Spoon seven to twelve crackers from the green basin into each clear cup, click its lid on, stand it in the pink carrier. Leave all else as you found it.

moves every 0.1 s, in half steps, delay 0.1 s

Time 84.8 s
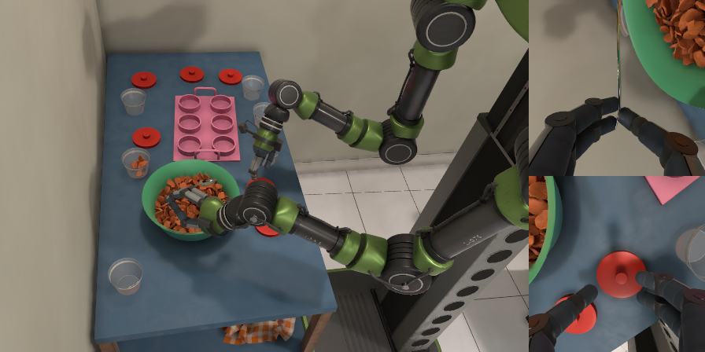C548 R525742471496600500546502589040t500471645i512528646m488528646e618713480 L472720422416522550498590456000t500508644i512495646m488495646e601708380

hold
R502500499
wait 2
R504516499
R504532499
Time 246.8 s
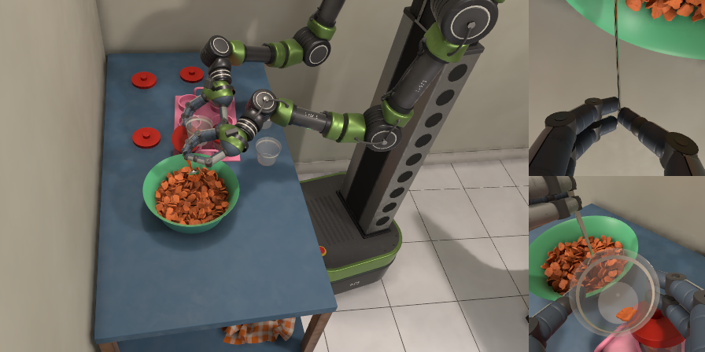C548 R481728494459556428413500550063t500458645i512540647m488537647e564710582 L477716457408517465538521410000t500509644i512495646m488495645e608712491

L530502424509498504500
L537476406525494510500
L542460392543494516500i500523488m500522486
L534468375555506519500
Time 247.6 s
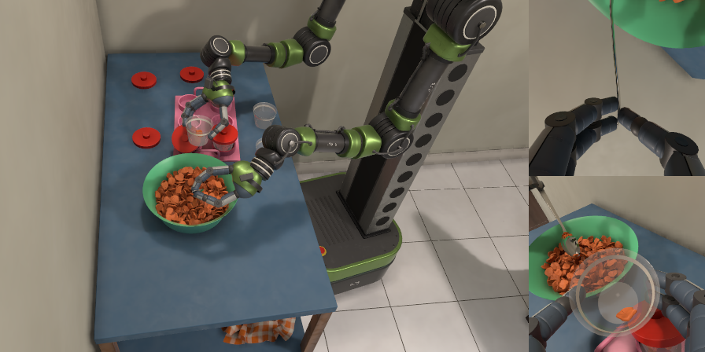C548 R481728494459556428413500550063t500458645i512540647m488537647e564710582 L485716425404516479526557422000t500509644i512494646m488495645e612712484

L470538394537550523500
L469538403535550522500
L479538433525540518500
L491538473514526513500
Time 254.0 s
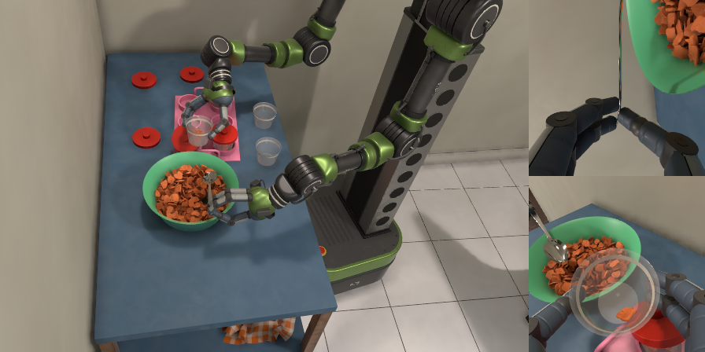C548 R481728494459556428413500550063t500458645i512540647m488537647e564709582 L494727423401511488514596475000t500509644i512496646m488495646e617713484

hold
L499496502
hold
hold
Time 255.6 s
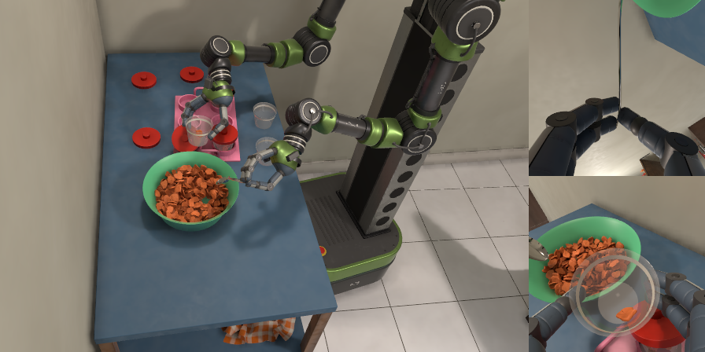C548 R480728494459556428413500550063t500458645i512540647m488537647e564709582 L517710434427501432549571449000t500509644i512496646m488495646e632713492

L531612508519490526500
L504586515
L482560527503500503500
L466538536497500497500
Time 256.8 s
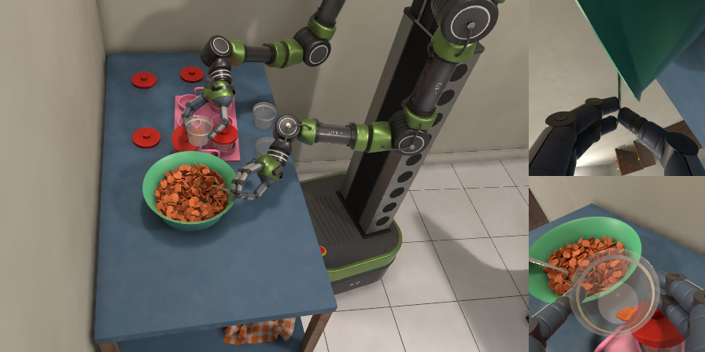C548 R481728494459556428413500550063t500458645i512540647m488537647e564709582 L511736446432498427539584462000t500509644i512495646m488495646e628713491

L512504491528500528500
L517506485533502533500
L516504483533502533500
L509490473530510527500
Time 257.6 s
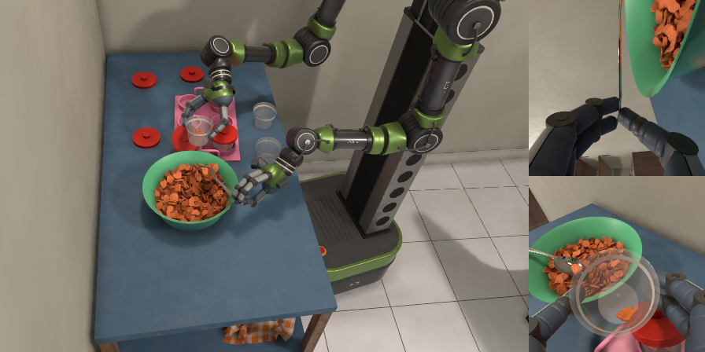C548 R481728494459556428413500550063t500458645i512540647m488537647e564710582 L511733437422501437513598486000t500509644i512495646m488495646e636713492

L434458437500568485500
L424474454502570483500
L421484465503568481500
L430488479502558483500
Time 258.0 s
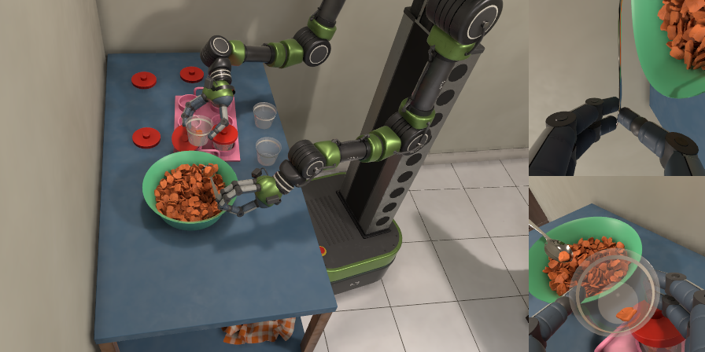C548 R481728494459556428413500550063t500458645i512540647m488537647e564709582 L499727427405509471515597481000t500509644i512495646m488495646e627713491

L446492489503546487500
L468496498502528491500
L486496502501514496500
hold
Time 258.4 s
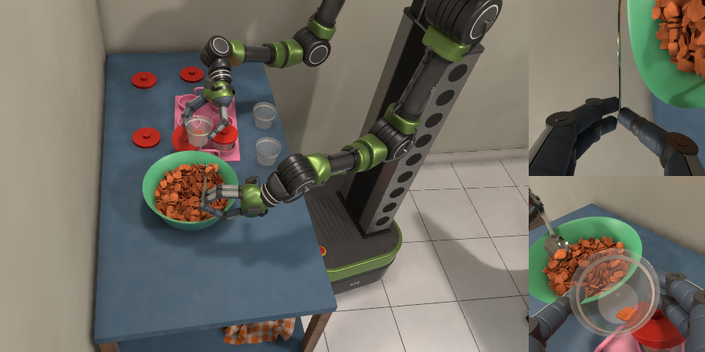C548 R481728494459556428413500550063t500458645i512540647m488537647e564710582 L490726425401516495517596479000t500509644i512495646m488495646e613712481

hold
hold
hold
hold
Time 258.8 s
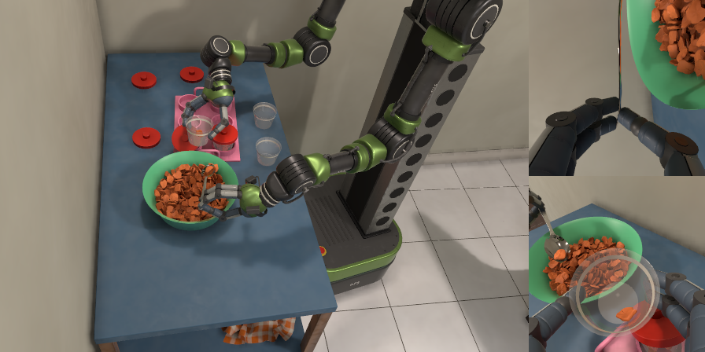C548 R481728494459556428413500550063t500458645i512540647m488537647e565710582 L490726425401516496517596479000t500509644i512495646m488495646e612712481

hold
L495478497499500498500
R501498498 L485454491501500496500
R501500479 L472422487500500492500
R499502457 L463406485499500490500
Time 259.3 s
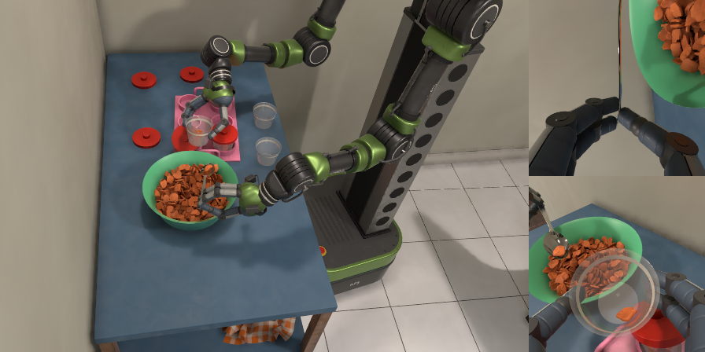C548 R481728494459556428413500550063t500458645i512540647m488537647e564710582 L489723425402517496518596478000t500509644i512495646m488495646e611711480

R498502430 L459398500497500488500
R499502416 L462402522491502490500
R500502419 L473424555483504492500
R502500435 L481444579474506496500
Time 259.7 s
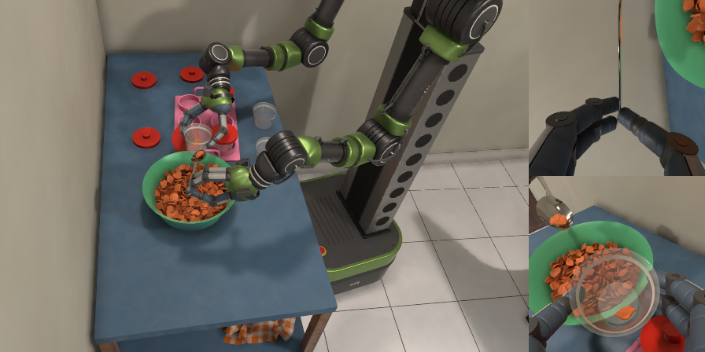C548 R480729484459556428413500550063t500458645i512540647m488537647e561708578 L482708424403523496524594477000t500509644i512495646m488495646e601708474

R503500462 L483458587459510500500
R502498483 L482460583443516502500
L479456578430520502500
L478456582424522501500
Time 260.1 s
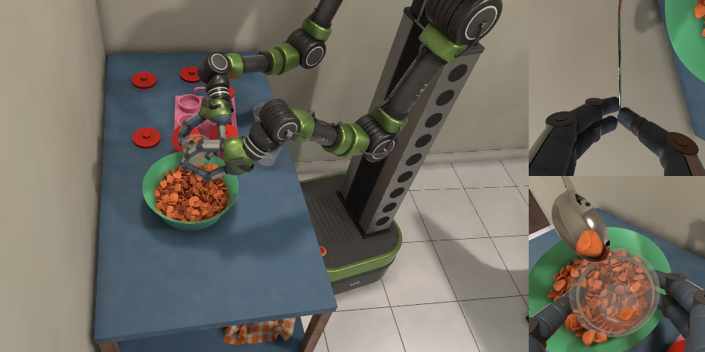C548 R480729475459556428413500550063t500458645i512540647m488537647e559706574 L479699437403524496523587456000t500509644i512495646m488495646e599709479

L480452590419522500500
L482450598418522501500
L486452607416522501500
L488460613416522503500
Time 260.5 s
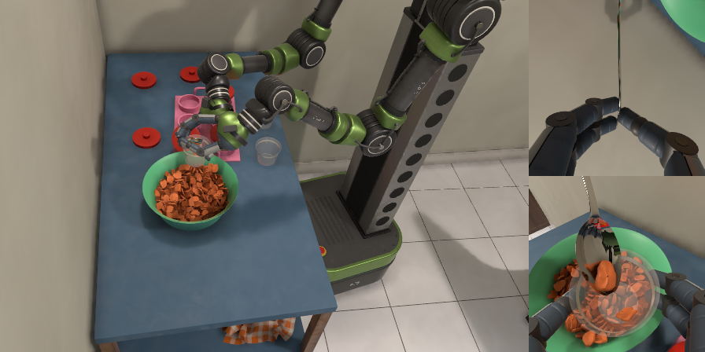C548 R480729475459556428413500550063t500458645i512540647m488537647e559706574 L475692451403524498516558420000t500509644i512495646m488495646e600709484

L492470612420522502500
L496480604428520502500
L499490585442516501500
L502496564457512501500
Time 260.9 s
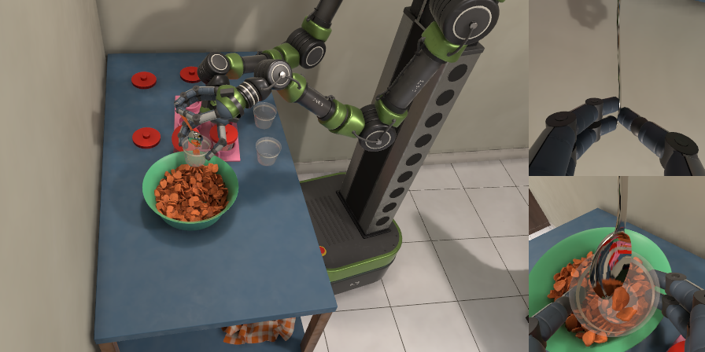C548 R480729475459556428413500550063t500458645i512540647m488537647e559706574 L472686469403523499504515401000t500509644i512495646m488495646e603710490

L501498537474506503500
L502496514490502503500
L502476483511498501500
R501498504 L502454452529494501500
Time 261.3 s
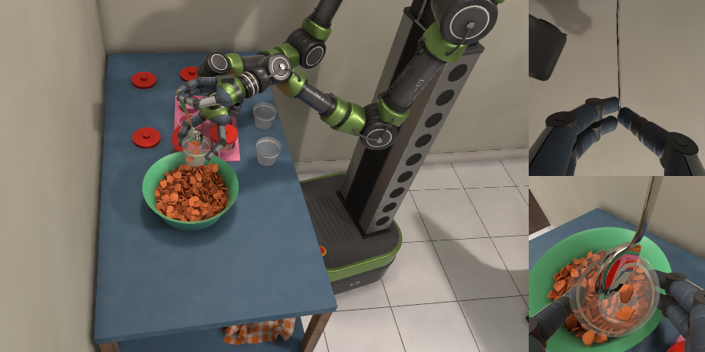C548 R480729475459556428413500550063t500458645i512540647m488537647e559706574 L472686478403522499500495400000t500509644i512495646m488495646e605711492

R501496518 L504436404549488500500
R501496537 L503440361562484498500
R502496555 L497476323568484499500
R504496569 L489522307564488500500
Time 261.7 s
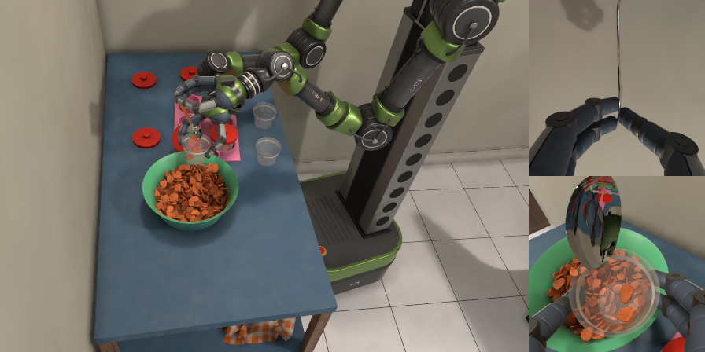C548 R480729478459556428413500550063t500458645i512540647m488537647e559707575 L472678464403522499505518402000t500509644i512495646m488495646e598709488

R503496576 L468568320552498501500
R503496576 L450596348540506502500
R503494565 L434610374530512503500
R501496553 L428618391528512503500
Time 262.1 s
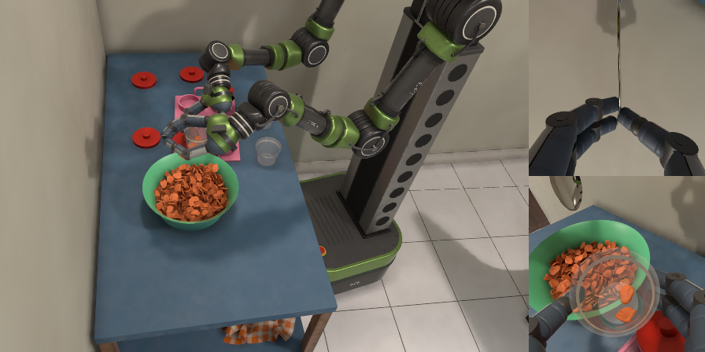C548 R480728490459556428413500550063t500458645i512540647m488537647e563709580 L468685434402521504507549413000t500509644i512495646m488495646e592705476

R501496535 L434628404532508502500
L445638417539504498500
L464642439542498495500
L478634464538494494500
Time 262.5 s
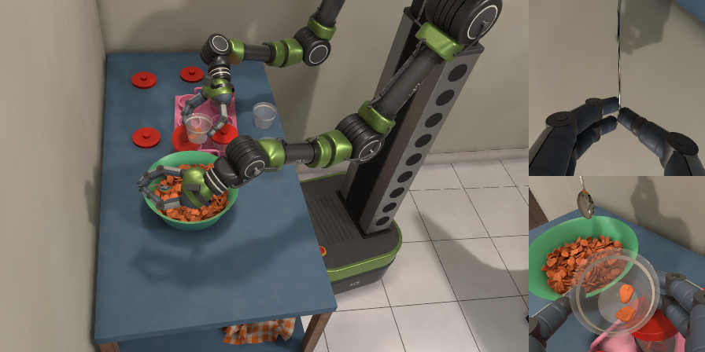C548 R480728497459556428413500550063t500458645i512540647m488537647e565710583 L457706417403518513502564423000t500509644i512495646m488495646e584700466

L492602502519496495500
L500564533499500498500
L504536557484504502500
L506526564480504503500
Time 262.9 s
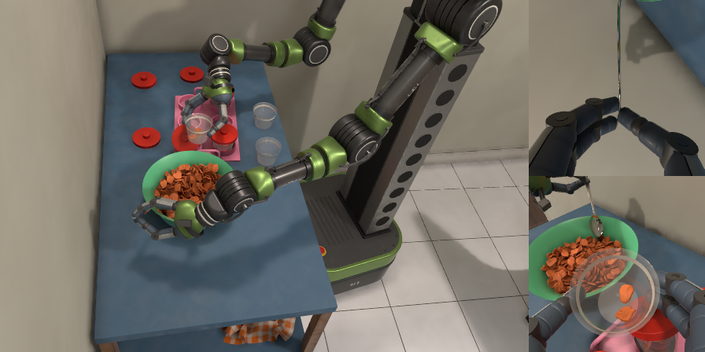C548 R480728496459556428413500550063t500458645i512540647m488537647e565710583 L454725413403518514504575434000t500509644i512495646m488495646e581697463

L508526562488502501500
L510530555498500499500
L513528548506498498500
L511522543510498497500
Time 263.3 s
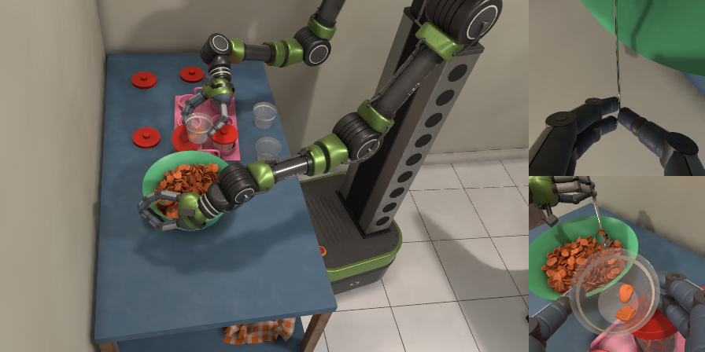C548 R480728497459556428413500550063t500458645i512540647m488537647e565710583 L455730423403518514503570428000t500509644i512495646m488495646e585701469

L510512532514498498500
L509500520516496498500
L508496506522494496500t500476486i500522487m500524485
L508496492530494494500
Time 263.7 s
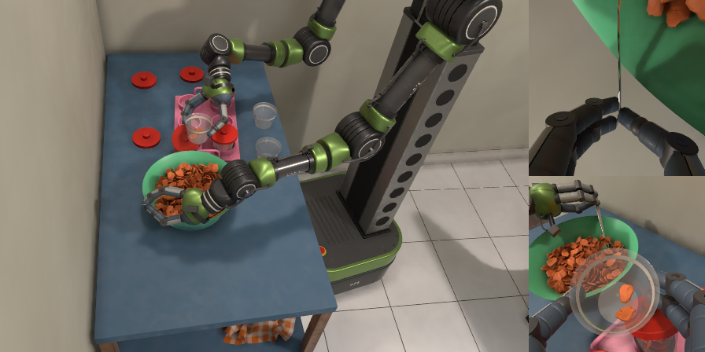C548 R480728497459556428413500550063t500458645i512540647m488537647e565710583 L456733429403519514505574433000t500509644i512495646m488495646e587702471

L509500479540492494500
L509504471547490492500
L512508468551490491500
L517508471551490491500
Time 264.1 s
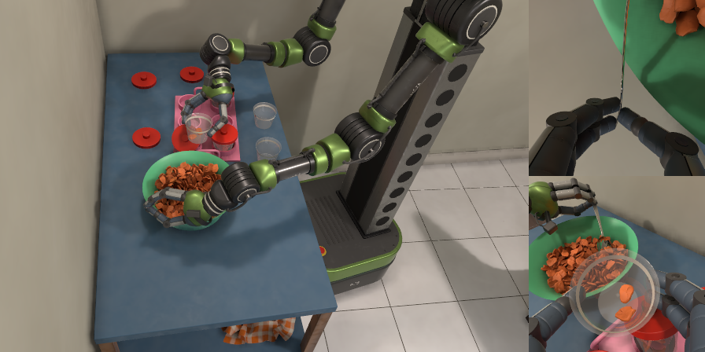C548 R480728497459556428413500550063t500458645i512540647m488537647e565710583 L457733426403519513510586450000t500509644i512496645m488494646e586701469

L535494476540488494500
L554476484526488495500
L575462495512488499500
L589458502506488500500
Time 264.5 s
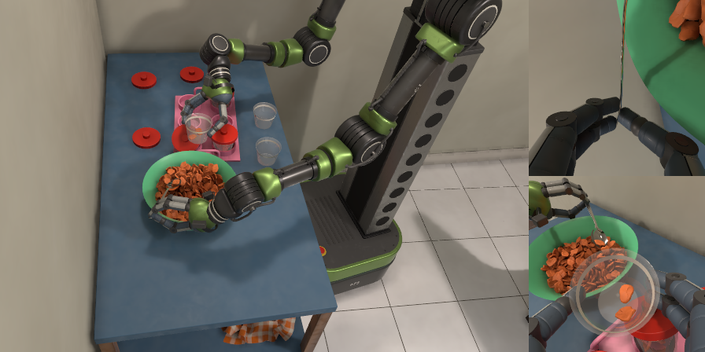C548 R480728497459556428413500550063t500458645i512540647m488537647e565710583 L462733422403520511516595474000t500509644i512496645m488494646e587701466

L602464513501484504500
L611474521499482504500
L606484526497482505500
L591488524499486504500
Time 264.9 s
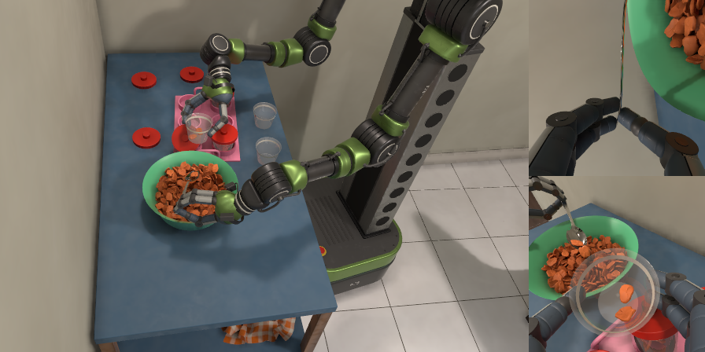C548 R480728497459556428413500550063t500458645i512540647m488537647e565710583 L478727423402519503518596477000t500509644i512496645m488494646e601708474

L558492518499490504500
hold
hold
hold
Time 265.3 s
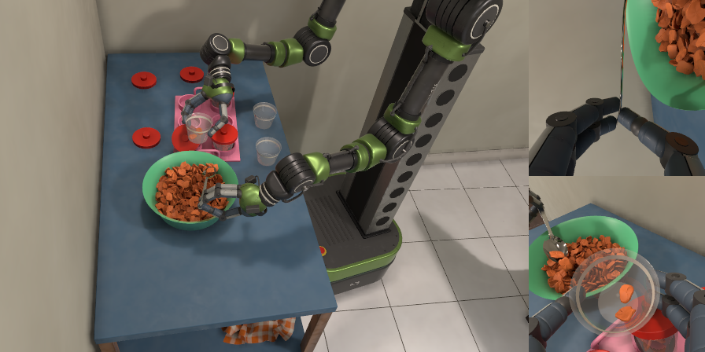C548 R480728497459556428413500550063t500458645i512540647m488537647e565710583 L490726426402517496517596478000t500509644i512496645m488494646e612712481

hold
hold
L502498501
Li500520488
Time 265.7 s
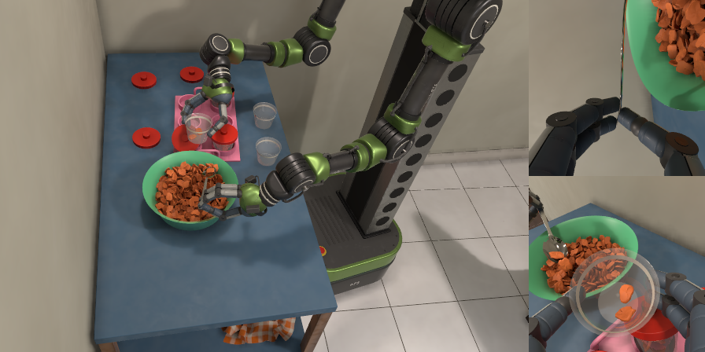C548 R480728497459556428413500550063t500458645i512540647m488537647e565710583 L490726426401517496517596477000t500509644i512496645m488494646e613712481

hold
L498488499
L490468494501500498500
R501500487 L479442489505498495500
R501500463 L469420483506498490500
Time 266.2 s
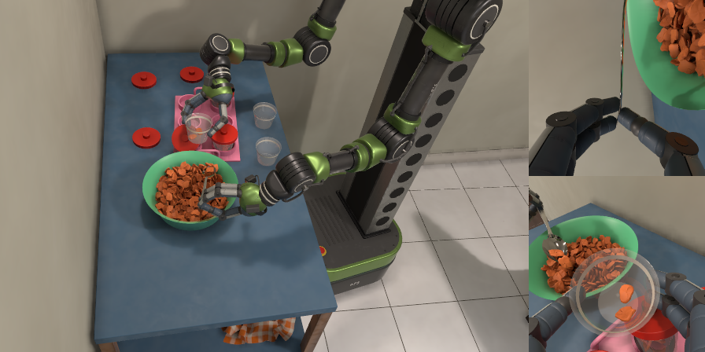C548 R480728497459556428413500550063t500458645i512540647m488537647e565710583 L489724426401517496517596478000t500509644i512496645m488494646e612712480

R501502434 L463404487506498490500
R500502411 L462398497501498489500
R503502406 L468410527496500491500
R503502417 L477432562486502495500
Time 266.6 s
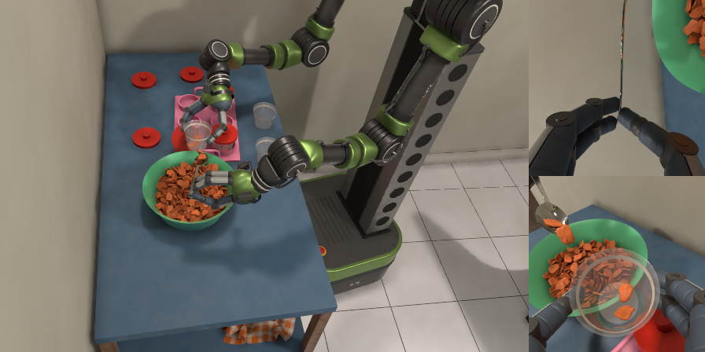C548 R480728487459556428413500550063t500458645i512540647m488537647e562708579 L484710423403522495523595481000t500509644i512496645m488494646e602709475

R503500441 L482452583470508497500
R502498468 L483458587452512500500
L480456584436518502500
L478456582428520502500
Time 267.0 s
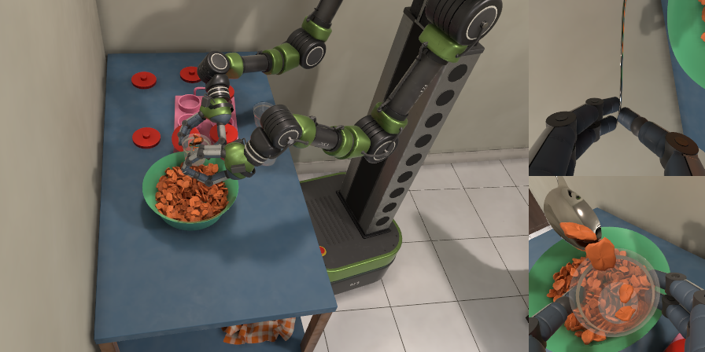C548 R480729476459556428413500550063t500458645i512540647m488537647e559706574 L480701434403524495525591466000t500509644i512496645m488494646e599708477

L478454588422522502500
R502498501 L479450594418522501500
L482448604414522502500
L486454611414522502500
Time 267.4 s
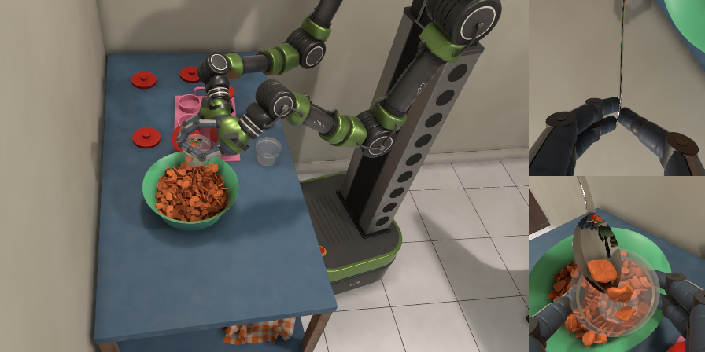C548 R480729475459556428413500550063t500458645i512540647m488537647e559706574 L475693448403523497518567428000t500509644i512496645m488494646e600709483

L490464614416522501500
L494474611420522502500
L498484598432520501500
L502492578447516501500
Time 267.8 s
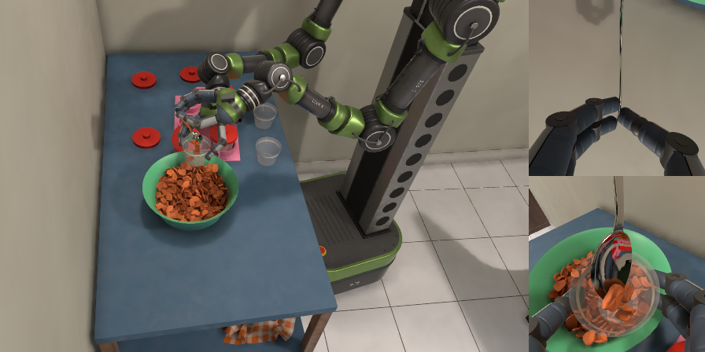C548 R480729475459556428413500550063t500458645i512540647m488537647e559706574 L473686467402522498507524403000t500509644i512496646m488494646e602710489

L501498551465510501500
L501500529
L501486498501500502500
L502464468519496501500
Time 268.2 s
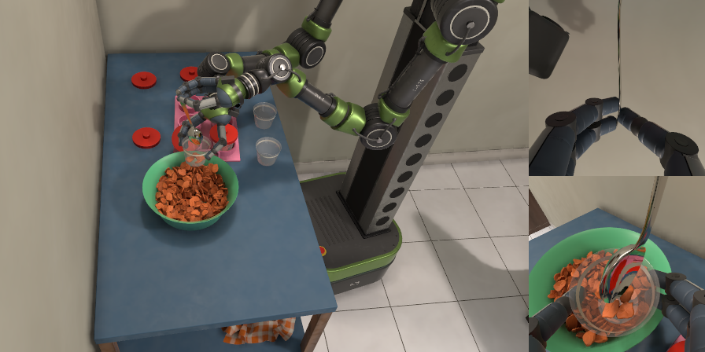C548 R480729475459556428413500550063t500458645i512540647m488537647e559706574 L472686478402521500500499400000t500509644i512495646m488495646e605711492

R501498510 L503442425539490500500
R501498527 L505434375560484499500
R502496547 L506462331570480498500
R504496563 L504510303569478496500
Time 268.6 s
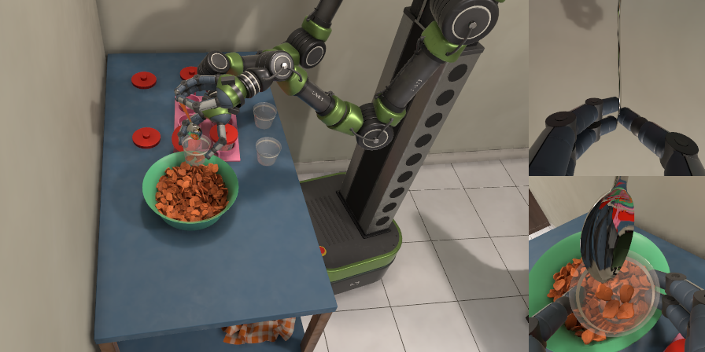C548 R480729477459556428413500550063t500458645i512540647m488537647e559706574 L472679467402521499505517402000t500509644i512495646m488495646e599709489

R503494574 L502568303559478495500
R504496578 L500608324547476492500
R502496572 L501636353539476490500
R502496562 L501650378537476490500
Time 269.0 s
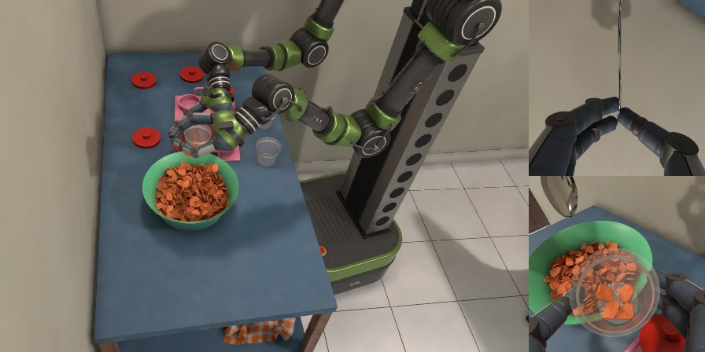C548 R480728488459556428413500550063t500458645i512540647m488537647e562709580 L473686435403524495517551416000t500509644i512495646m488495646e594707479

R501496543 L509658399542476493500
R502498524 L517664421547476496500
L520650449545480499500
L518624481535486499500
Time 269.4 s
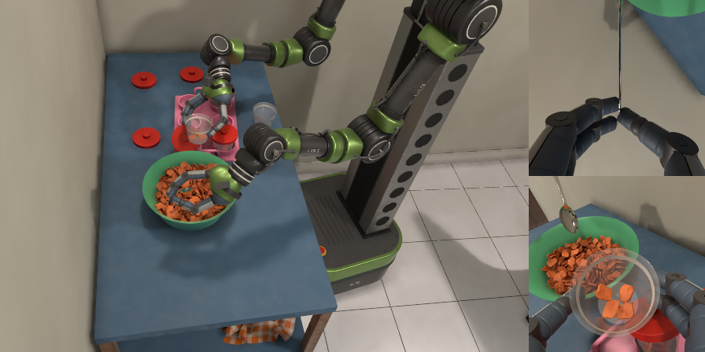C548 R480728496459556428413500550063t500458645i512540647m488537647e565710583 L474712416405530489529569433000t500509644i512495646m488495646e595706474

R502498501 L509586512
L499556537500500500500
L494534555489504499500
L490522565483506498500
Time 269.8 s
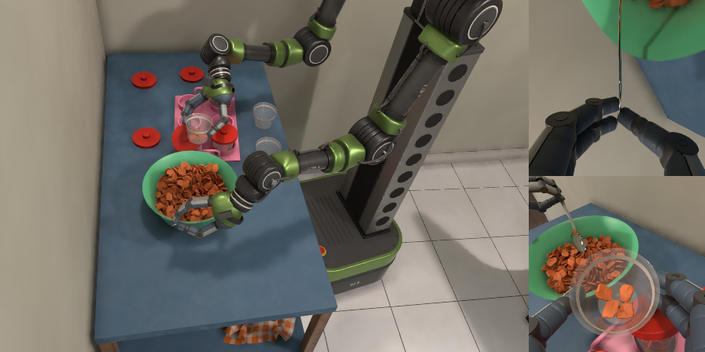C548 R480728497459556428413500550063t500458645i512540647m488537647e565710583 L475730415406531488533577446000t500509644i512495646m488495646e597707474

L491514568485504498500
L491510568487504499500
L495506561496502501500
L501510545509498502500
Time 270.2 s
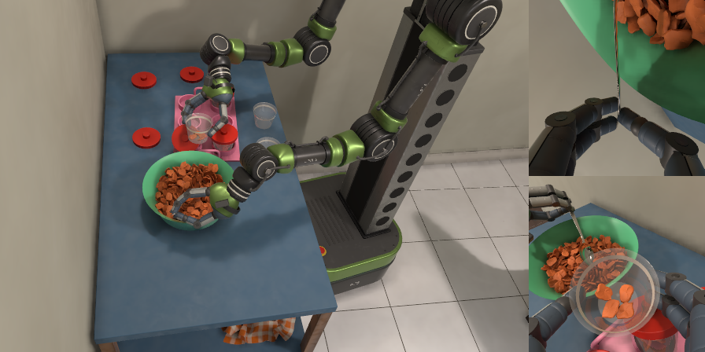C548 R480728497459556428413500550063t500458645i512540647m488537647e565710583 L473733427406531488532572438000t500509644i512495646m488495645e600709480

L507506525519494501500
L510498508523492502500
L512490497525490502500
L514484490526490504500
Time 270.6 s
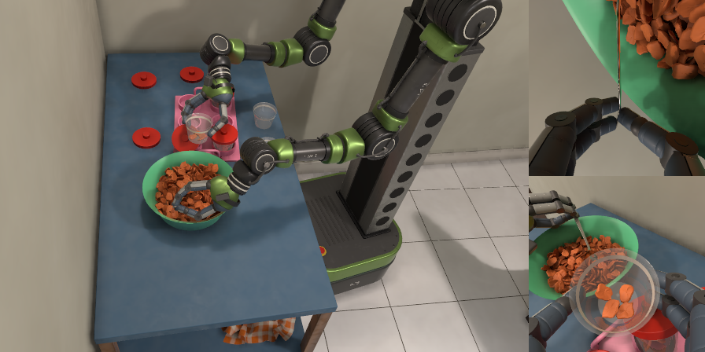C548 R480728497459556428413500550063t500458645i512540647m488537647e565710583 L474735431406531488533577445000t500509644i512495645m488495646e601709480

L515482486530490503500
L518480481532488504500
L525480477536488503500
L531478477536490503500
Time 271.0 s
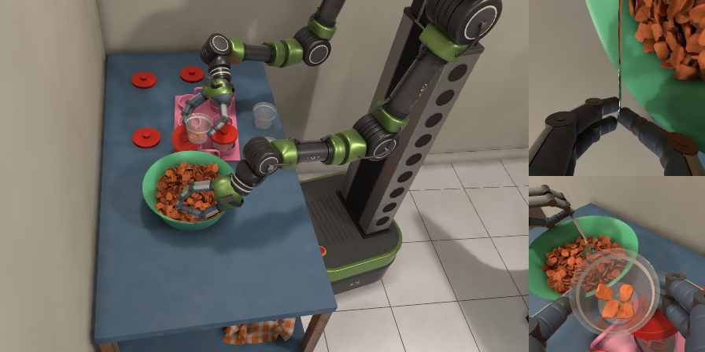C548 R480728497459556428413500550063t500458645i512540647m488537647e565710583 L476732429406532487534585460000t500509644i512495645m488495645e601709479

L542476479533494506500
L554474486528500513500
L560476493520506522500
L556482502509510529500
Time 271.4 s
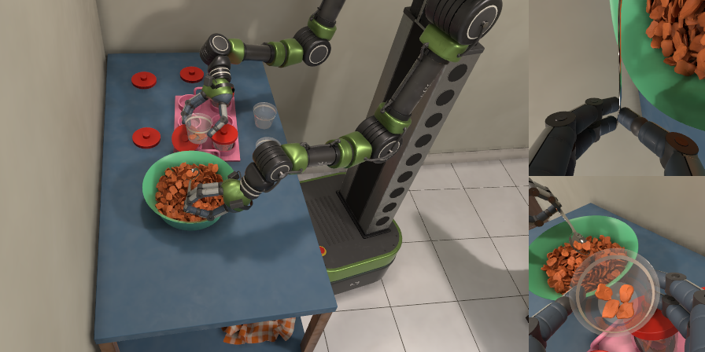C548 R480728497459556428413500550063t500458645i512540647m488537647e565710583 L482729425405531489532592479000t500509644i512495646m488495645e604710478

L543486505501510527500
hold
L511494501498502509500
L502498501
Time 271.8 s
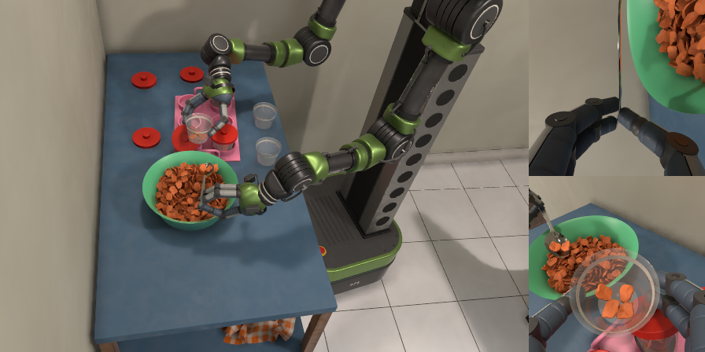C548 R480728497459556428413500550063t500458645i512540647m488537647e565710583 L490726426402517495518597481000t500509644i512495645m488495645e612712481

hold
hold
L502498501
L500494500
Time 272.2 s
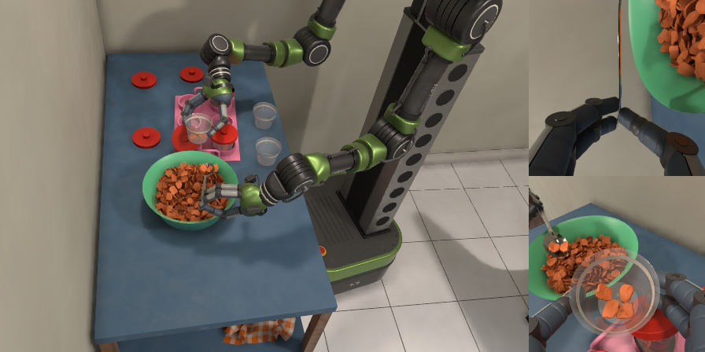C548 R480728497459556428413500550063t500458645i512540647m488537647e565710583 L490726426401516495517597481000t500509644i512495645m488495645e613712481

L493474496501500498500
R501498498 L480446489500502494500
R500500477 L466412482499502490500
R500500451 L456390482496502486500
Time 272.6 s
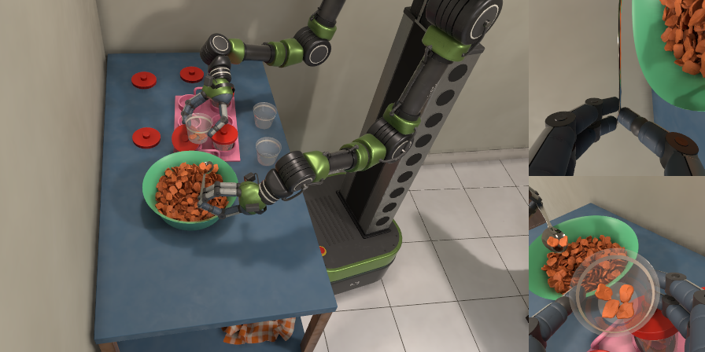C548 R480728497459556428413500550063t500458645i512540647m488537647e565710583 L489723425402517495518597481000t500509644i512495645m488495645e611711480

R500502421 L457390511489504488500
R500502405 L465408546481506490500
R501502409 L475430577470508495500
R504500427 L480446590456512499500
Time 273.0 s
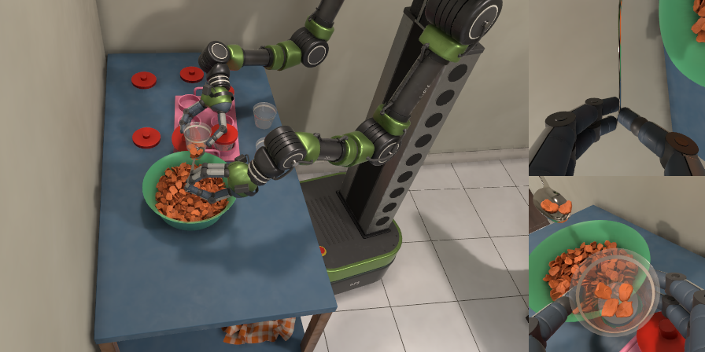C548 R480728485459556428413500549063t500458645i512540647m488537647e561708578 L482706426403524496524594476000t500509644i512495645m488495645e600708474

R503500456 L480454592440516499500
L478456590426520501500
L477450595416522501500
L477444601411524500500
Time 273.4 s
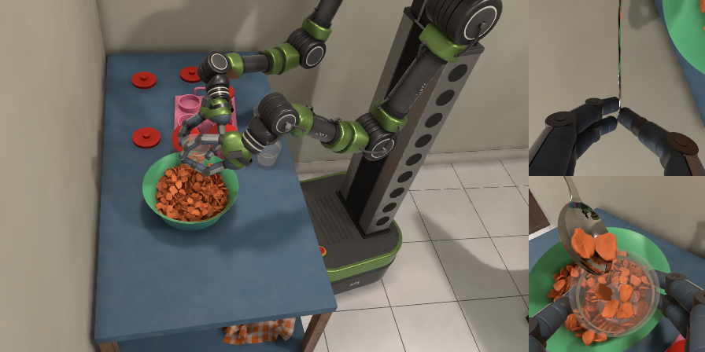C548 R480729475459556428413500550063t500458645i512540647m488537647e559706574 L478697440403524496522581446000t500509644i512495646m488495645e599709480

R502498501 L480444613407526501500
L486452619407526501500
L490464622412524502500
L495474617418522503500
